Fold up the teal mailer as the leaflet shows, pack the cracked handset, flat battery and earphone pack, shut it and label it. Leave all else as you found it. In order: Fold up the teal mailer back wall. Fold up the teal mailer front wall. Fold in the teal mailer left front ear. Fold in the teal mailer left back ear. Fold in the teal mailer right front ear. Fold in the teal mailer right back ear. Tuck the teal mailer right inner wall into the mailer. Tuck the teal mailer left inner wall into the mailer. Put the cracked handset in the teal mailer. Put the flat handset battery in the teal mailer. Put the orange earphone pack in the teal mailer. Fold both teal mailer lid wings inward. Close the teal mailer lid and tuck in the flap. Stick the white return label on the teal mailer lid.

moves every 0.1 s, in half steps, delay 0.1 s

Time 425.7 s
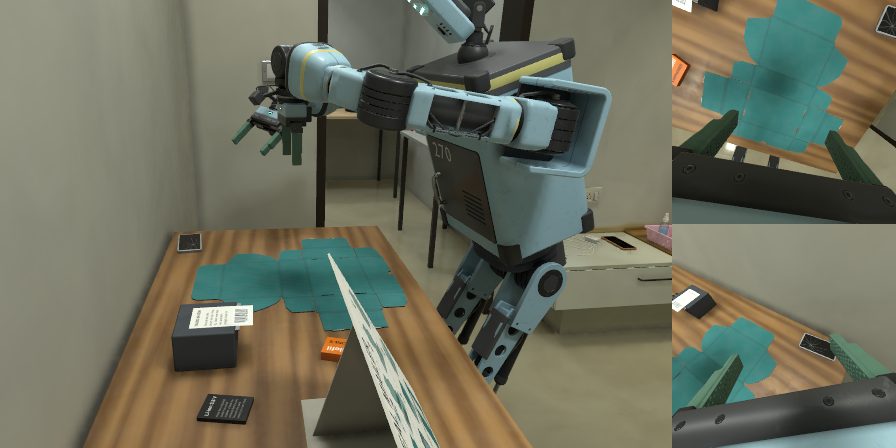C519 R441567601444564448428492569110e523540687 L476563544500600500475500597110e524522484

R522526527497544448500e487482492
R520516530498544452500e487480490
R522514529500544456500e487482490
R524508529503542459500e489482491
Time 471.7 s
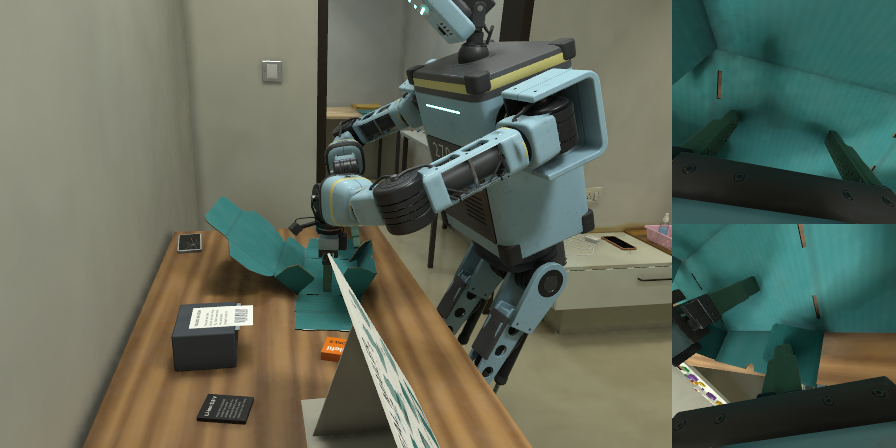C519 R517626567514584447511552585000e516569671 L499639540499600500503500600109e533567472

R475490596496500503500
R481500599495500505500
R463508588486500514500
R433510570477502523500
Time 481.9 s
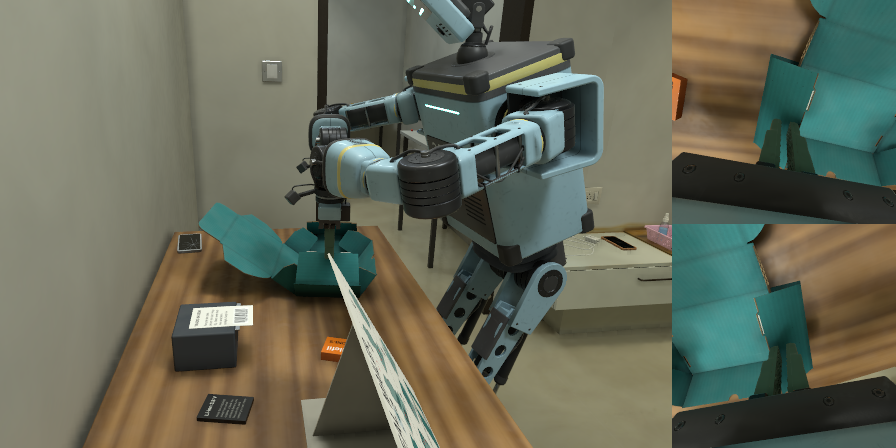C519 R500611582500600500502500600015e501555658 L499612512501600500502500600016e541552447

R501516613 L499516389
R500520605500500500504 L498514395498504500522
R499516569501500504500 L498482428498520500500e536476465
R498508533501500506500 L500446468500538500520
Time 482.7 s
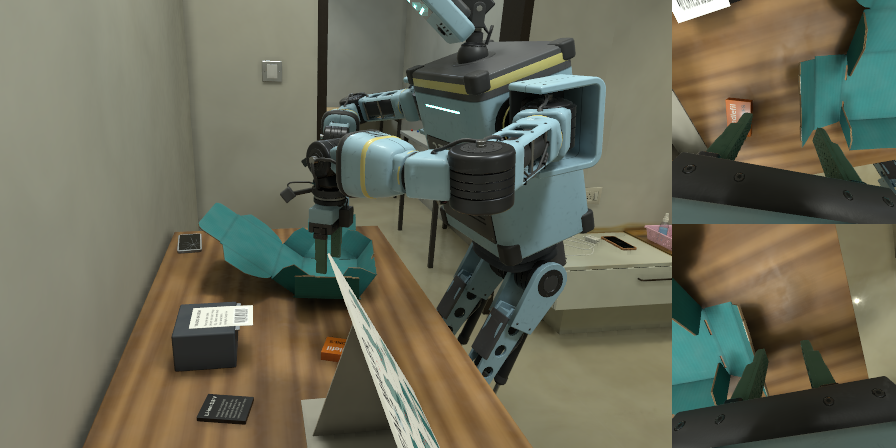C519 R500616611494600500502500600043e522548685 L499603488500600500547500588083e553544434

R496506513499500506500 L494492561502586498500e458490536
R496506513499500506500 L485500569501586496510
R498506512501500508500 L476512576503582494500
R498506512501500508504 L472524576503578492506
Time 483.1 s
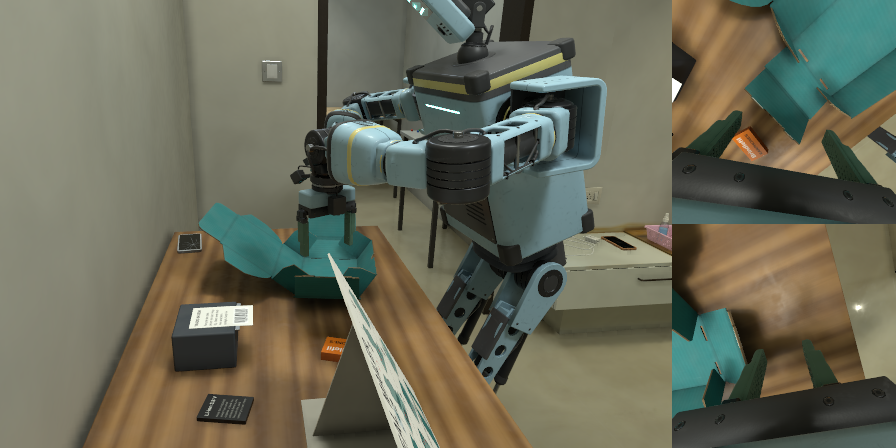C519 R499617614488599500502500600046e524548687 L496602502503600500590498543104e542544444

R496506513499500508500 L475542566503568494500
R496506513499500508500 L479552551501552496500
L488538528502528498500
L495512509
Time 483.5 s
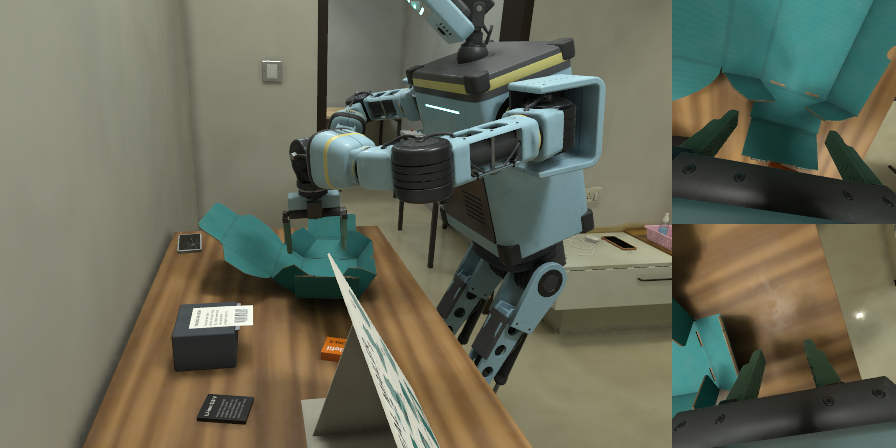C519 R499618617483599500502500600050e527547689 L492610514508600499600492501110e536548454

hold
hold
L500500500500500500500
hold
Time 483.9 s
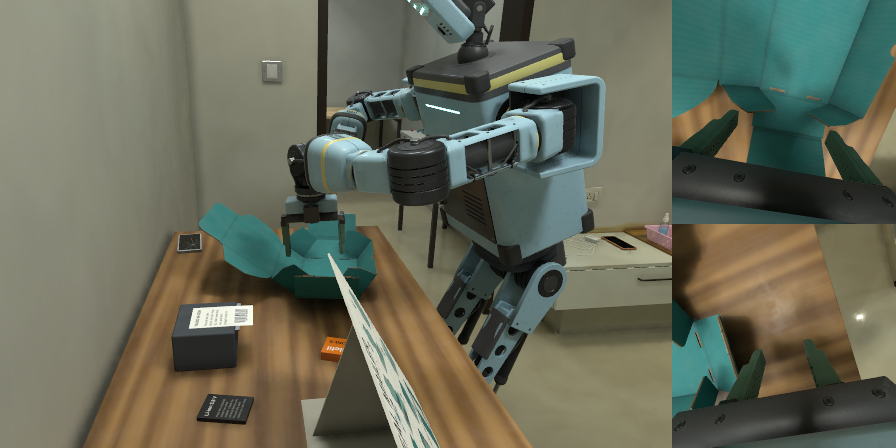C519 R499618617483598500502500600050e527547689 L491611515508600500600492497110e535549455

R499502496 L496510501
R502506488 L490526499e495506509
R502508484500502500500 L490536499499502496500
R502508484 L494532501499502490500
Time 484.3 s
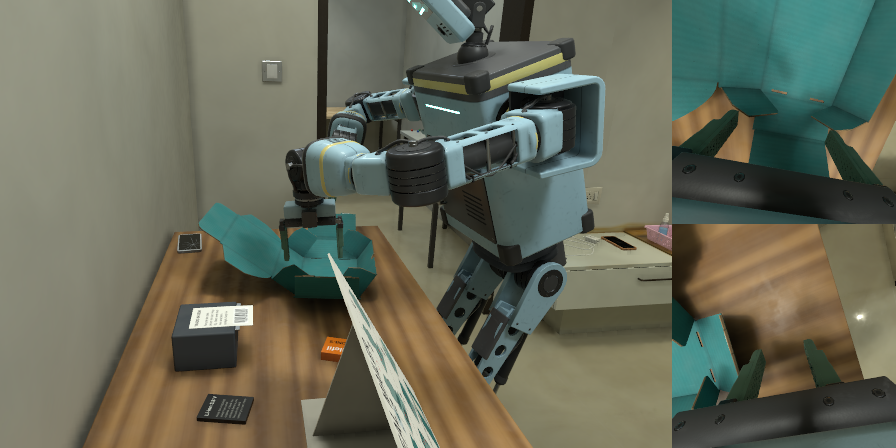C519 R499619615483598500502500600050e525549687 L490616515509600500600491497110e534550457

R502504486 L498524500501500490500
L498510500501500494500
L504508499
hold
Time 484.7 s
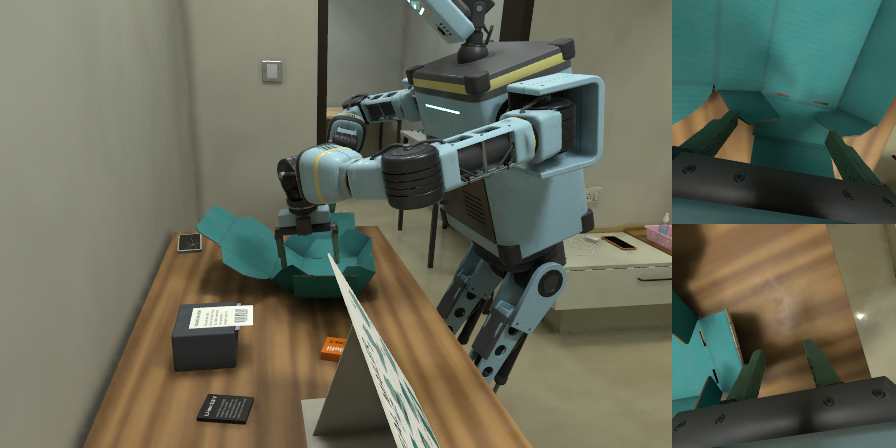C519 R499620613483598500503500600050e523550686 L489618515513599500599487497110e533551459

hold
hold
L525504503499504496500
L545502504501510496500
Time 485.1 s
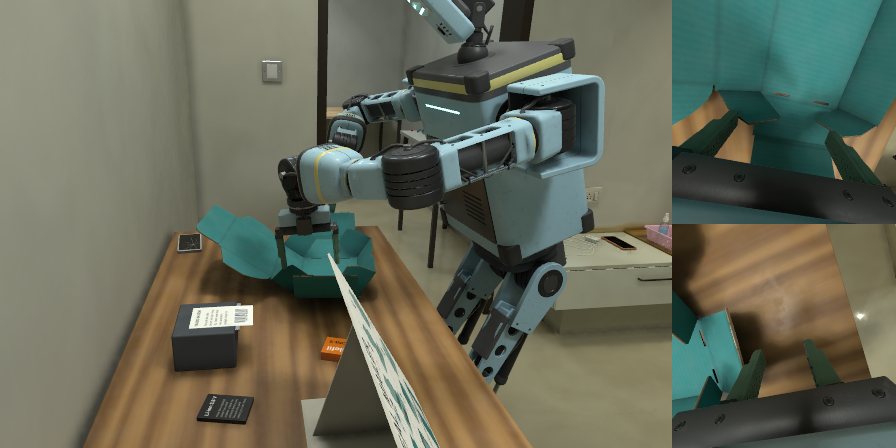C519 R499620613483598500503500600050e524550686 L490618516512599500599488496110e534551458

R500500500 L555504505501512492500
L553508503501512492500
L534518501501510510500
L514526500502504528500
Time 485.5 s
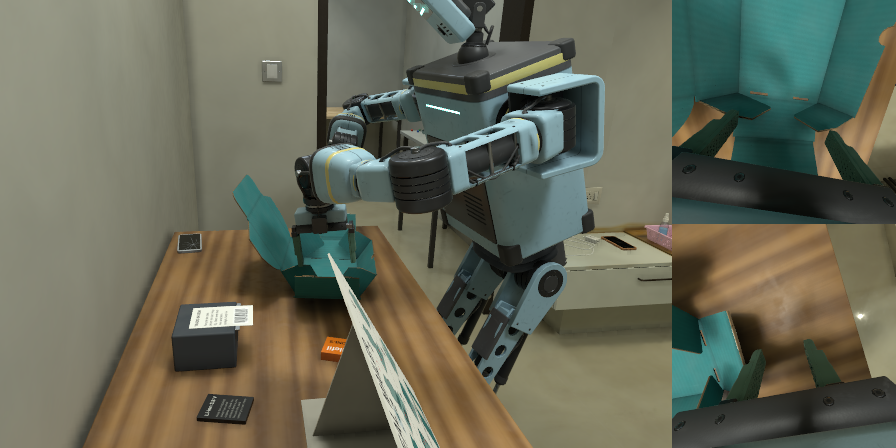C519 R499620613483598500503500600050e524550686 L499618516509600500599491488110e537552453

L506522501501502522500
Le503498496
hold
hold
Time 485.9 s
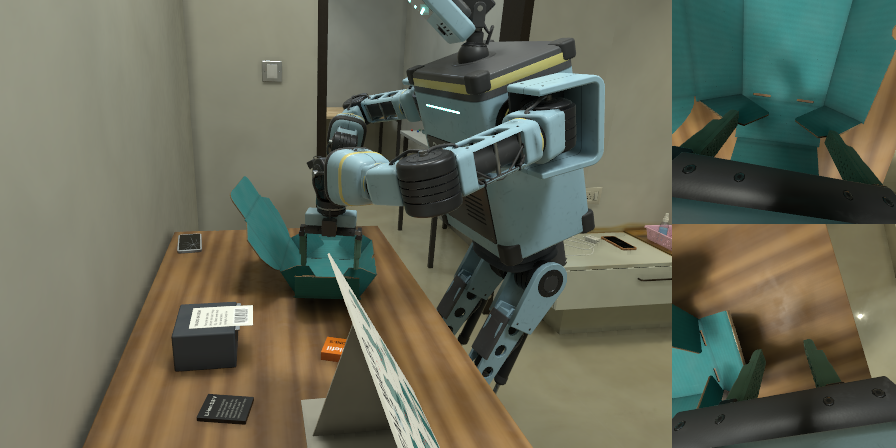C519 R499620613483598500503500600050e524550686 L499619516499600500599501487109e539552450

hold
L501516504500496498477
L499520508500494498460
L497522510502492498463
L497522510502490500500
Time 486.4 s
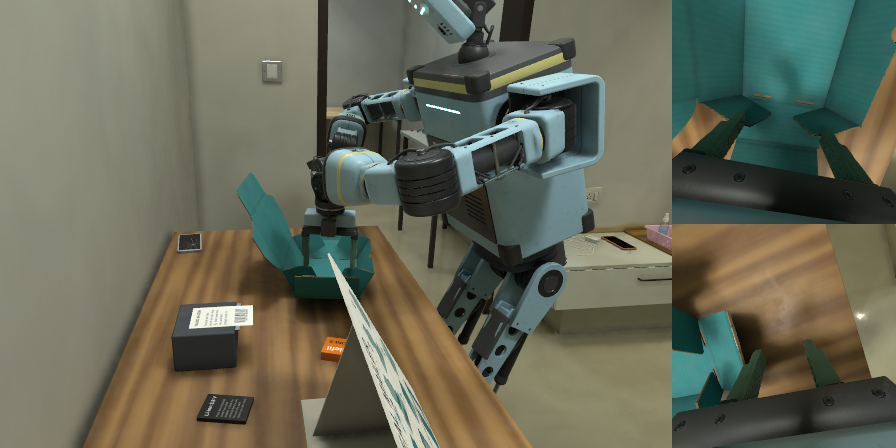C519 R499620613483598500503500600050e524550686 L499620517500600499599500489088e538552451

L499520506
hold
L500516500
hold
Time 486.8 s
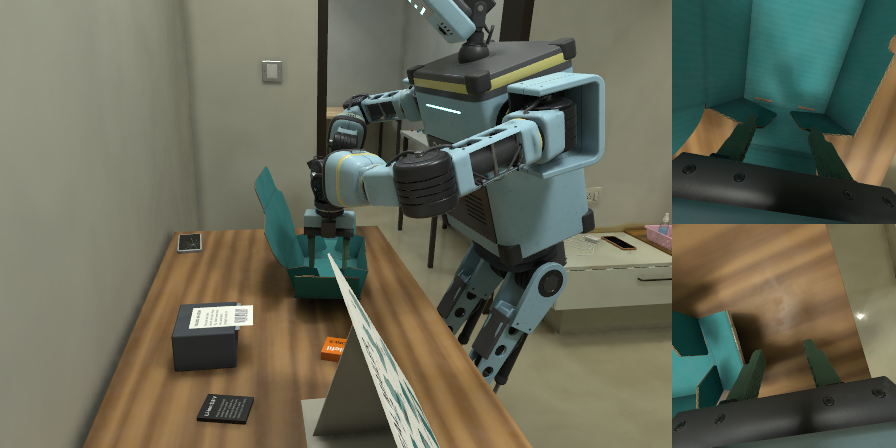C519 R499620613482598500503500600050e524550686 L499621518499600500600501494064e538553452

R497500494
R494490473501502506500
R491480447502502512500
R487476433500500514500e444518445
R487478429500500514500e443516439
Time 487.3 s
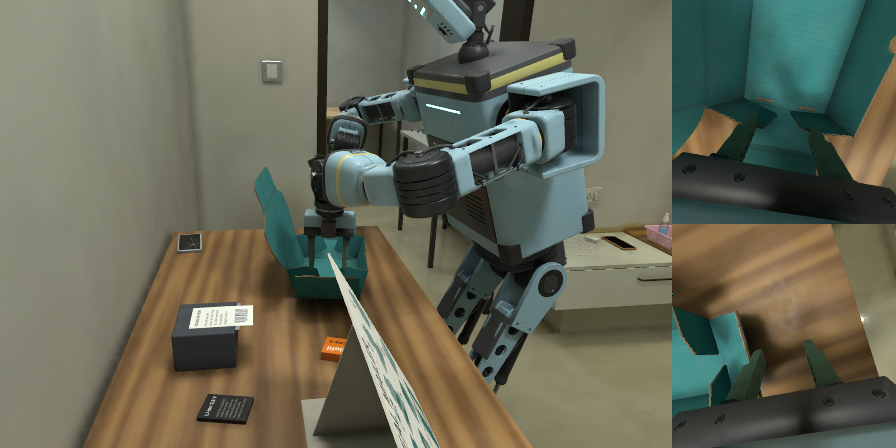C519 R499617607478598501503500600049e519552682 L499621518499600500600501494064e538553452

R487482431500500514500e447520434
R485488433494498517519e460522443
R484506442474490518500e499518492
R483520450452482519522e542512545
